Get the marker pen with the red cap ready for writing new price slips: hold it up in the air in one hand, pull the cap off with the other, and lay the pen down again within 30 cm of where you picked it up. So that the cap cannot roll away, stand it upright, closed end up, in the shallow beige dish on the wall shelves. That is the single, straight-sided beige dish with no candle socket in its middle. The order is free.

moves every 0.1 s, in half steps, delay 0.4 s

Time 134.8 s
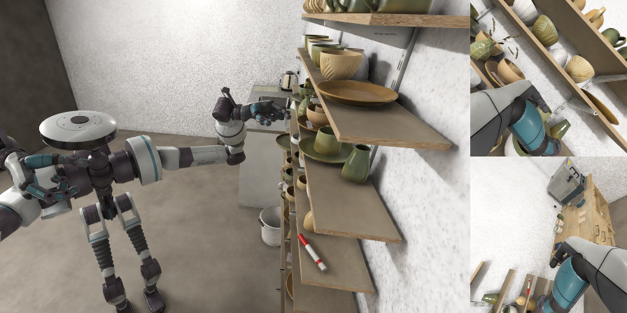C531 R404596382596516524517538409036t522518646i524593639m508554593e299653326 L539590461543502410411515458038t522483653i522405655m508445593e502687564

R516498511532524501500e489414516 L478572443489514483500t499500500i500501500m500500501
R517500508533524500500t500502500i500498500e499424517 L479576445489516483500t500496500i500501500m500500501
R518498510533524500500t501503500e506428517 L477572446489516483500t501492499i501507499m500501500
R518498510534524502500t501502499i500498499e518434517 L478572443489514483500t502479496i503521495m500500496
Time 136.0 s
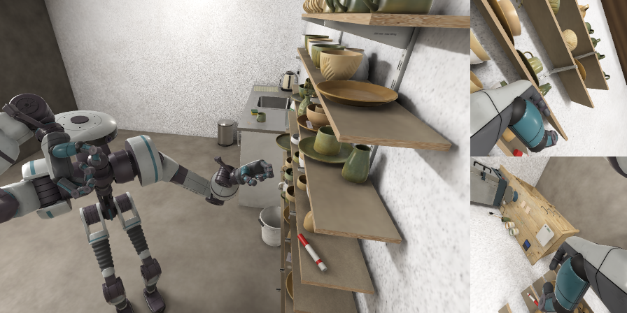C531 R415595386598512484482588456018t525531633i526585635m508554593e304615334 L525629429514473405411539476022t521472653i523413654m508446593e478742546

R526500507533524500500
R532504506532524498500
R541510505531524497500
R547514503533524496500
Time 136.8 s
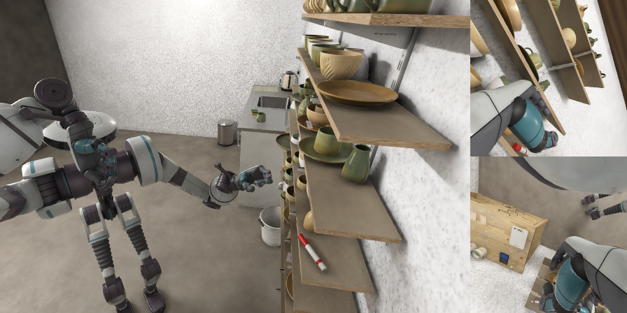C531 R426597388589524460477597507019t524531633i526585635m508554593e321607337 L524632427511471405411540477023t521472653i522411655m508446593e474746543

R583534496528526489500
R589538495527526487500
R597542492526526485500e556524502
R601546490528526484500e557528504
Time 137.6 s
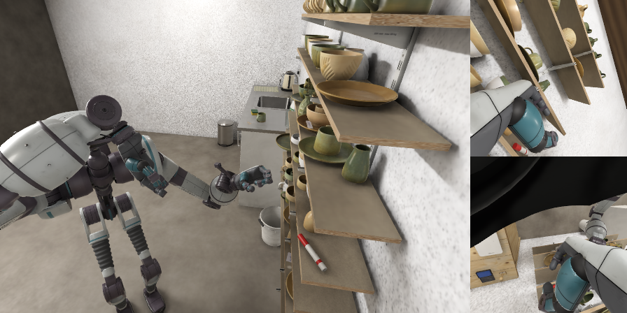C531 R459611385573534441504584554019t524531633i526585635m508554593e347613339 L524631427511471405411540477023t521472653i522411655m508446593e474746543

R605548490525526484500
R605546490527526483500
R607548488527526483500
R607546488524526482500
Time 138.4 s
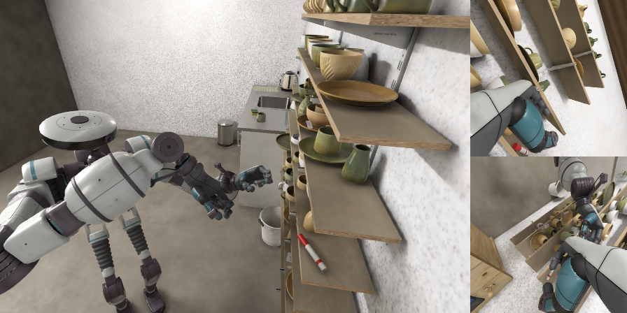C531 R499629381558545431542556571019t524531633i526585635m508554593e371627344 L524632427511471405411540477023t521472653i522411655m508446593e474746543

R606548487524526482500
R606546487524526482500e556520543
R605548490524526482500e546486546 Le502500499
R603540486524524482500e542458551
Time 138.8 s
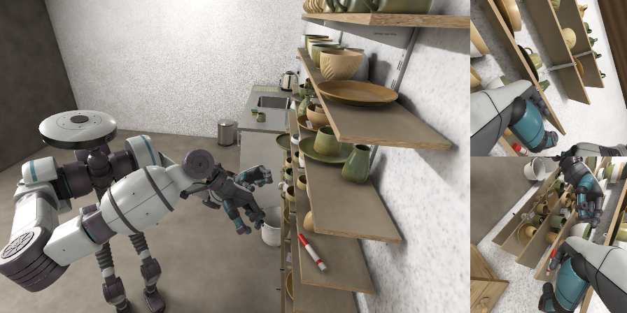C531 R520639379549552430561537570019t524531633i526585635m508554593e384634351 L524631427511471405411540477023t521472653i522411655m508446593e474746543

R602536484524524482500e546456561
R597528481524524482500e551478565
R584524482522522486500e553504564
R564516485519516488500 L502500499
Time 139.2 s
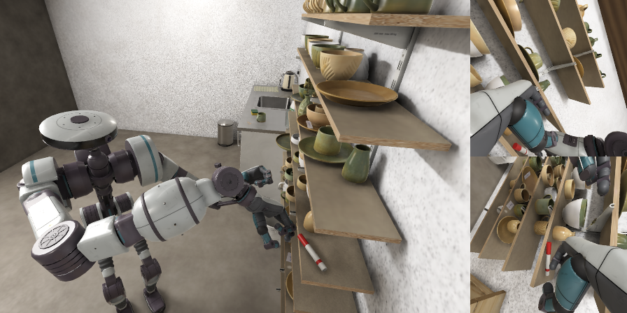C531 R541649376541560432576518562019t524531633i526585635m508554593e396638360 L524632427511471405411540477023t521472653i522411655m508446593e474746543

R538510490511508491500
hold
R501496497498500497500
hold
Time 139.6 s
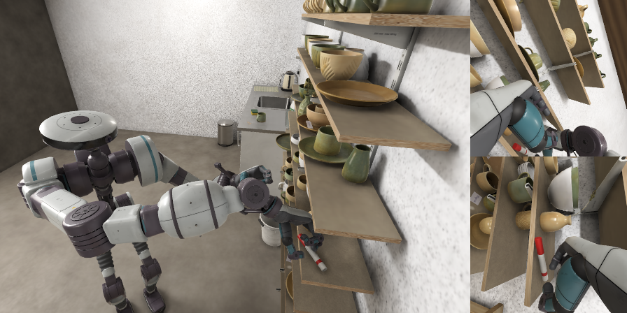C531 R560656373536568436587501550019t524531633i526585635m508554593e407633374 L524632427511471405411540477023t521472653i522411655m508446593e474746543

hold
R514508503
R525518505
R524526501
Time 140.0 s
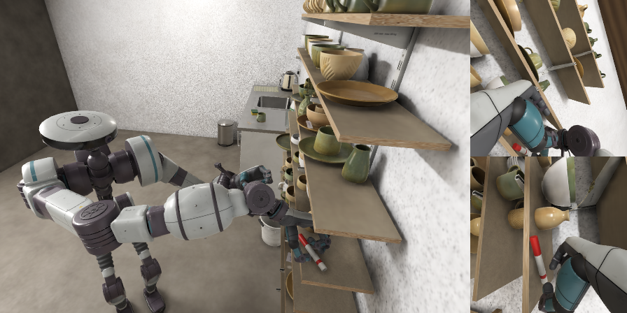C531 R563656372537568437588497547019t524531633i526585635m508554593e410635377 L524631427511471405411540477023t521472653i522411655m508446593e474746543

R516526492 L501500502
R506524491
R501520494
R499510498
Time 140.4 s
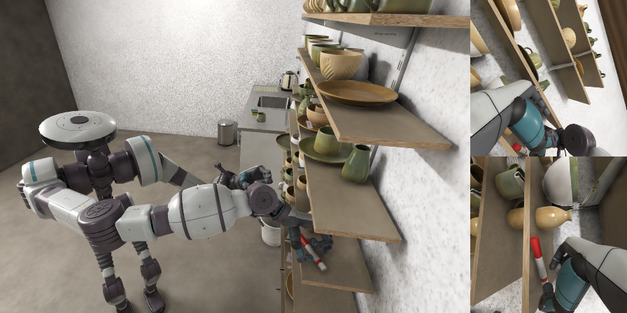C531 R566659373537568437588497547019t524531633i526585635m508554593e413637381 L524632427511471405411540477023t521472653i522411655m508446593e474746543

hold
hold
hold
Rt501503500i500497500
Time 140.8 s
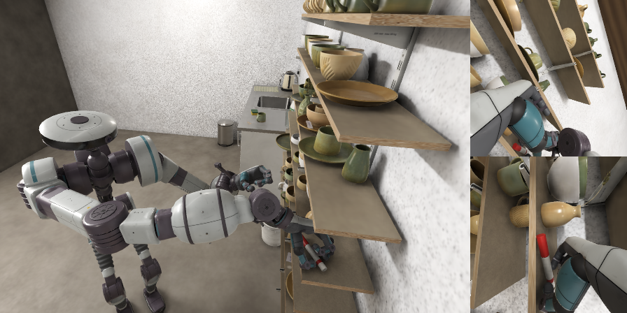C531 R567663372537568437588497548018t524531633i526585635m508554593e414639381 L524631427511471405411540477023t521472653i522411655m508446593e474746543

Rt500505500i500495500
hold
Rt501503500i501495500
Ri501495500
Rt501501500i501495500
Rt500502500i500495500
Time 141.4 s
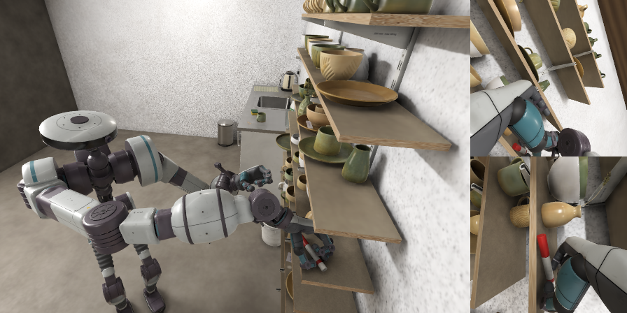C531 R567663372537568437588496548013t523535633i526582635m508554593e414639381 L524631427511471405411540477023t521472653i522411655m508446593e474746543

Rt500503500i501495500
Rt500503500i501495500
Rt500503500i501495500
Rt500503500i501495500
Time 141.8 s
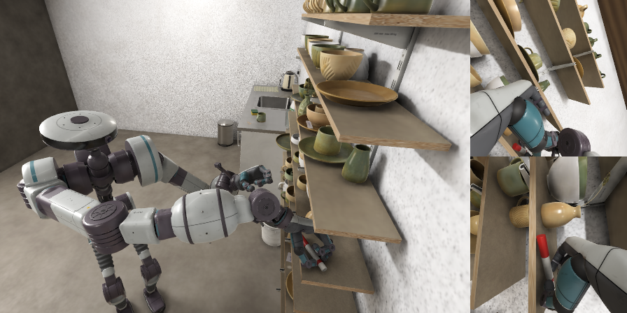C531 R567663372537568437588496548009t524537633i526578635m508554593e414639381 L524631427511471405411540477023t521472653i522411655m508446593e474746543

Rt500501499i500497498
Rt501507496i501492495m500500497
Rt502513493i503487492m500499496
Rt502515493i503486493m500500496
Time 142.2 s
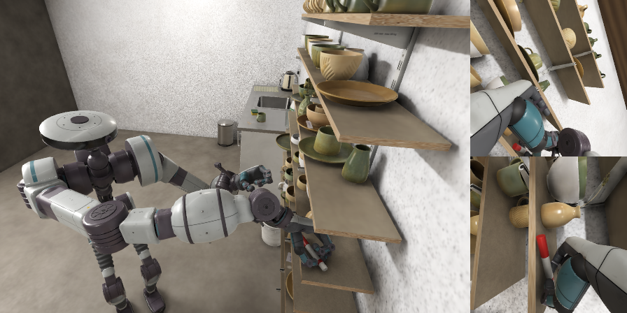C531 R567662372537568437588496548004t524540633i527574636m508554593e414639381 L524631427511471405411540477023t521472653i522411655m508446593e474746543

Rt502516493i503485493m500500496
Rm500500496
Ri502484493m500500496
Ri501484492m500500496
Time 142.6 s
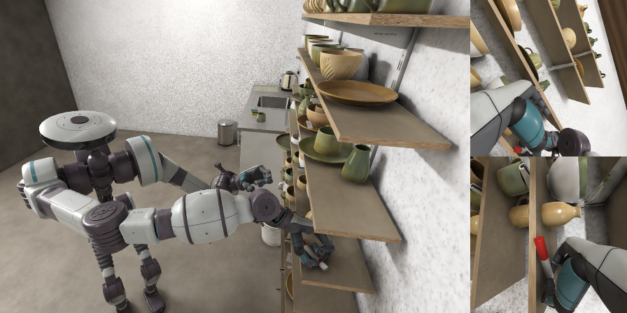C531 R567663372537568437588496547003t524541632i528573634m508554590e414639381 L524631427511471405411540477023t521472653i522411655m508446593e474746543

R499506498
R492490491t503514493i501486493m500500496
R481474479t503514493i502487493
R457468459503500501500t503512494i502489494m500501497
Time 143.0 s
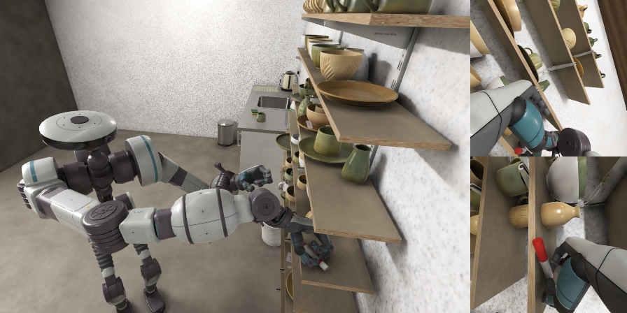C531 R567662372537568437588496547002t523541633i529573635m508554585e414639381 L524631427511471405411540477023t521472653i522411655m508446593e474746543

R435474447507500500500t502507497i501493497m500501498
R435482458520498501500t502506497i501494497m500501498e444486431 L496498491504500500500
R450490485532498506500t502507497i501493497e459476458 L496496483512500500500
R469494511540498507500t502509496i501492496e475470480 L500492478516500499500
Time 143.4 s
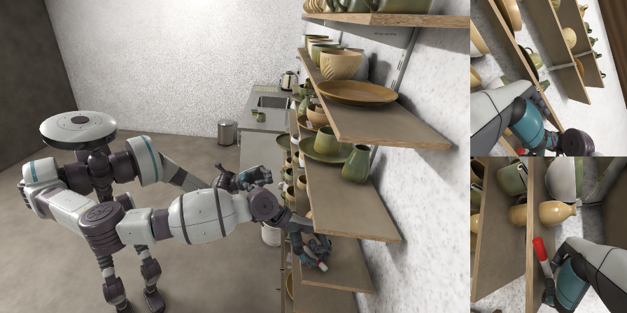C531 R563659368537568437588497547003t523541633i527573635m508555580e410637376 L525632427511471405411540477023t521472653i522411655m508446593e474746543

R476496522540498507500i502491496e484482486 L500490478519500500500
R478496526542498506500t502511495i502490495e488490489 L496488472523500499500
R477500520542498506500t502512494i502489495e487500487 L493486464526498500500
R478500517542498506500e488496489 L494486461526498500500
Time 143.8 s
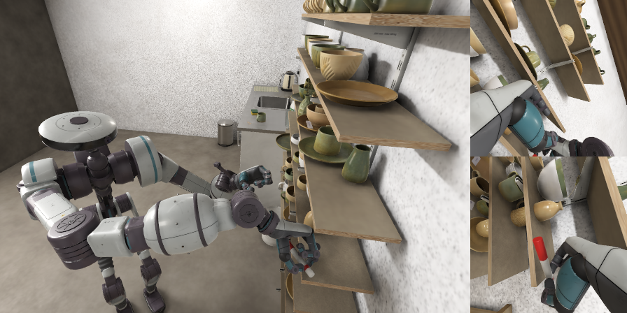C531 R553657363536577448588491547003t524540633i527572635m508555578e402635367 L524631425511476404411542479023t521472653i522411655m508446593e477744544

R479502519542496506500e490502488 L495488463526500500500
R482498521542496506500e489500490 L498488463528500499500
R481498522542498506500e490510488 L498490461528500499500
R479502519540498507500e488508489 L505504456523500499500
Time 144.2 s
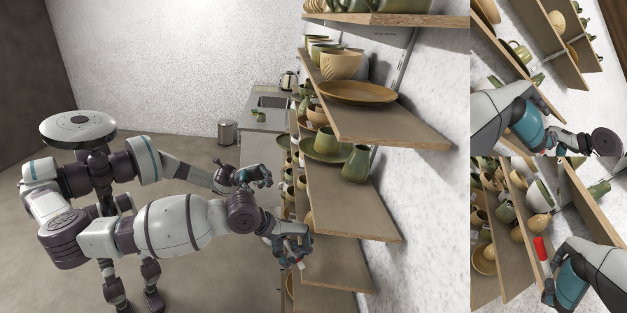C531 R548656369533590472588481545003t524540633i527572636m508555578e398632364 L523629418511491401412545486023t521472653i522411655m508446593e487729550

R479500519541498505500e489514483 L510514453519500500500
R480502517539498506500e490516485 L516526454514500500500
R483502518539498506500e489516486 L516526459509500499500
R485502514531498504500e491520487 L514528467504500500500
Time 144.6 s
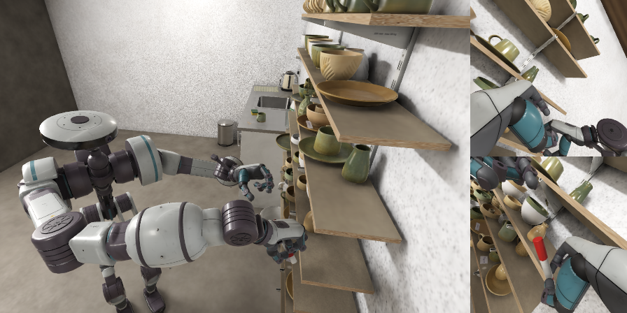C531 R544657375529596500588473539003t524540633i527572636m508555578e396632362 L522628410511509401412547494023t521472653i522411655m508446593e499708553

R489500512521498503500 L514520477
R494502509511498502500t502511495i501491496 L507512488
R498502504t502507497i501495498
Rt502506497i501496498
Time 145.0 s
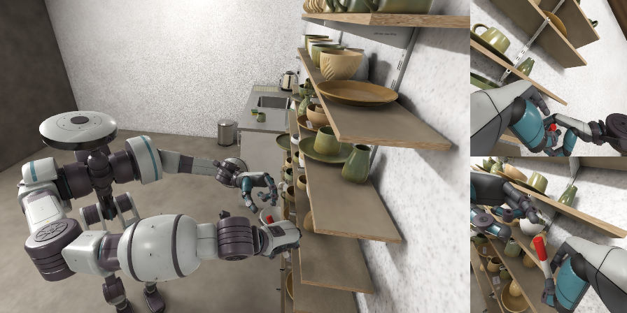C531 R540657379526593526588467532003t524540633i527572636m508555578e394635358 L525633401511518402412548498023t521472653i522411655m508446593e504701550

hold
L500500500
L502502492t500497500i500504500
R500500500 L506502480498504504500t500496500i500505500e505502482
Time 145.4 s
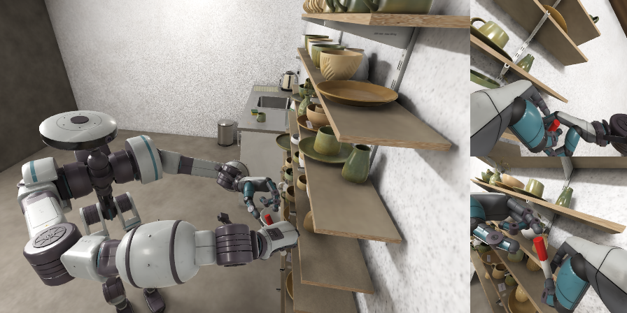C531 R539657381525591532589465531003t524540633i527572636m508555578e393638357 L527635399511518402412548498023t521472653i522411655m508446593e504703547

L509502470497504507500t500496500e508506471
L507502470t500499500e507510467
L504504476t500493499i501508498m500500497e504512473
L500502488t500499500i500501500m500499500
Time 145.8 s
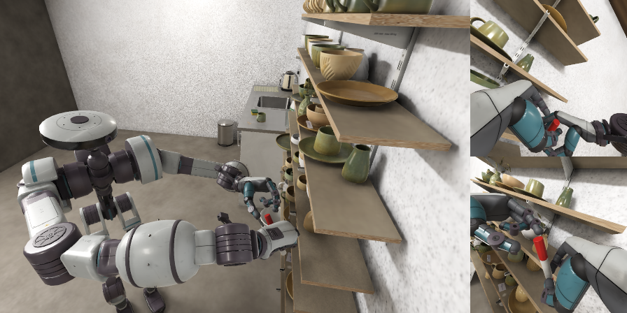C531 R539657381525591532589465531003t525540633i527573636m508555578e393638357 L527635398511518402412548499021t521471653i522413655m508446593e504703546

Lt500497499i500504499m500499500
L498500501t501491498i501509498m500500497
Lt500501501i500498501m500500501
Li499496501
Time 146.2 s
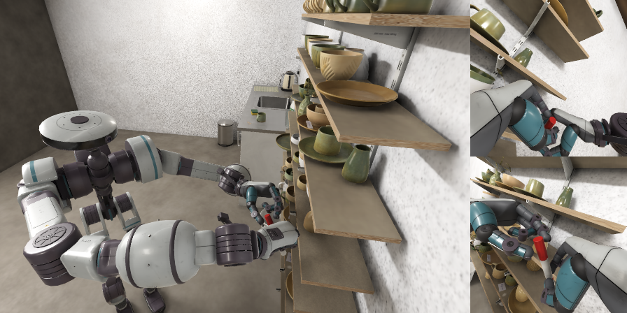C531 R539657381524591532589465531003t525540633i527573636m508555578e393638357 L528636392509517402411545499012t521465652i523420654m509446591e506705540

L499500498t499505501i499495501
Lt500497499i500504499m500500499
Lt500498500i500500501m500501500
Lt500496501i500503501m500500501
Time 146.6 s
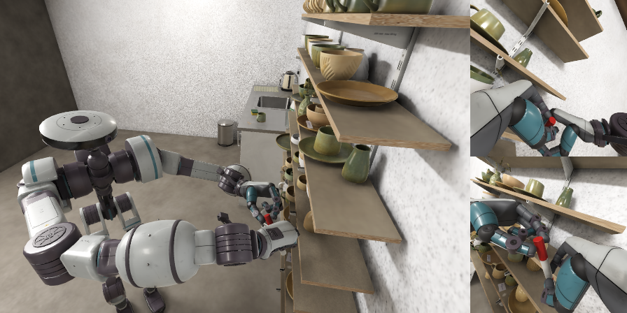C531 R539657381525591532589465531003t525540633i527573636m508555578e393638357 L528635392509517402411545499009t522463652i523421654m509446591e506705540

Li500503501m500500501
Lt500496500i501507500
Lt500495500i501507500
Lt500495500
